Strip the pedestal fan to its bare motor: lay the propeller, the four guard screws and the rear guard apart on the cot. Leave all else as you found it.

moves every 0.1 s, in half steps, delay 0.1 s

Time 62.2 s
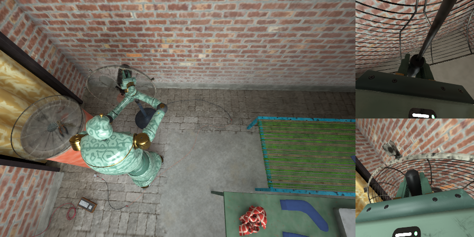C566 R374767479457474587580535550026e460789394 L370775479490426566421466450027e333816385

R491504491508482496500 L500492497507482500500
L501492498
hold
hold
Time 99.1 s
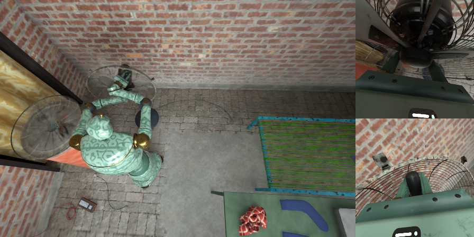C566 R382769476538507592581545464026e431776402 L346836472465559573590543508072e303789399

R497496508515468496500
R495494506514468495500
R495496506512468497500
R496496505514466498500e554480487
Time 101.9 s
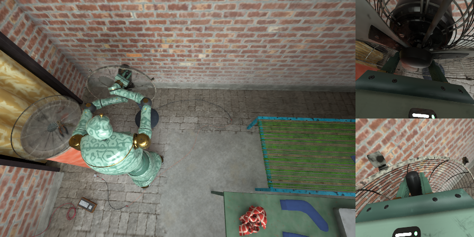C566 R383770477543510590580543457026e426776402 L346836472465559573590543508072e303788399

hold
hold
hold
R499498502
R498500503
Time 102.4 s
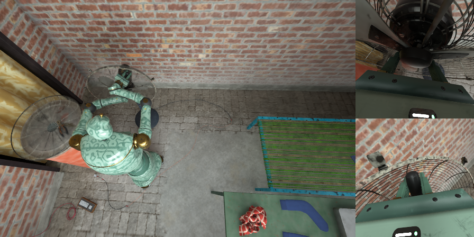C566 R383770477543510590579543457026e426775402 L346836472465559573590543508072e303788399

R498502503
R498502503497498500500
R496502505
R496504505
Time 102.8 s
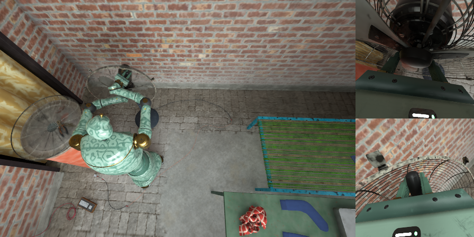C566 R383770478543511590580542457026e426775402 L346836472465559573590543508072e303789399

R498504503
hold
R497504500
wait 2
R496502499499500502500
R494500501497500500500
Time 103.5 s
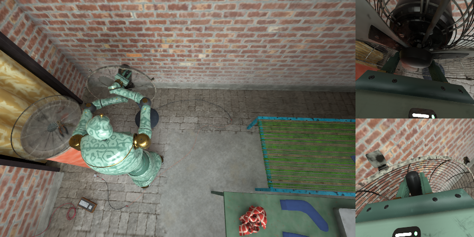C566 R383770479542511590580542457026e425775401 L346836472465559573590543508072e303789399

hold
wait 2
R498500499
R497500500498498503500
R499498502
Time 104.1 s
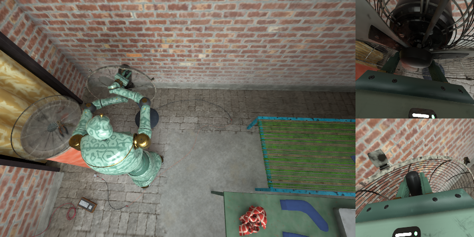C566 R382770479542512590580541457026e425774401 L346836472465559573590543508072e303789399

hold
R500498500
R500496500500500500500
hold
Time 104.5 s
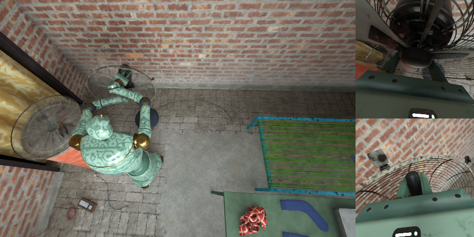C566 R382770480542513590580541457026e425774401 L346836472465559573590543508072e303789399

hold
R500500500498498499500
R500500503
R500500503497500500500
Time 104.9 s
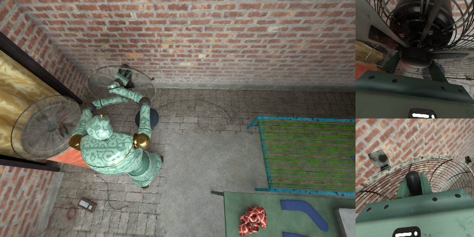C566 R382770480541514590581541457026e425774401 L346836472465559573590543508072e303789399

R499502502
R497502500
R497502500500498500500
R497502500
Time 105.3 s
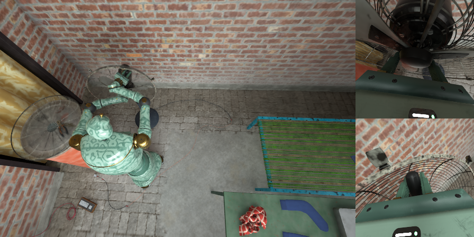C566 R382770481541515590581540457026e424773401 L346836472465559573590543508072e303789399

hold
R498502499
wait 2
R496502499504490501500
R493500502510480500500
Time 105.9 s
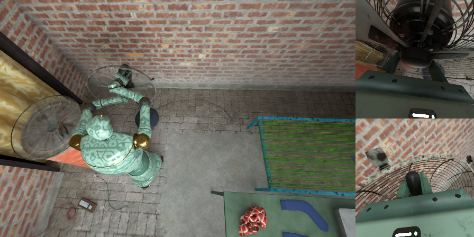C566 R381770481540514591581541458026e426774401 L346836472465559573590543508072e303789399

R493502502510474500500
R492502501513474499500
R490502500513474499500
R490502500511474498500
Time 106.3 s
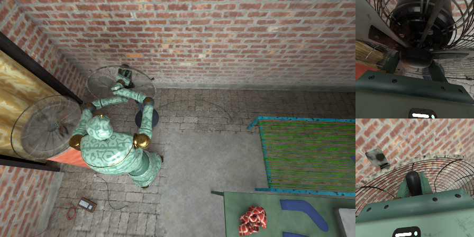C566 R381770481526507596586544474026e433773401 L346836472465559573590543508072e303789399

R493504500507482498500
hold
hold
hold
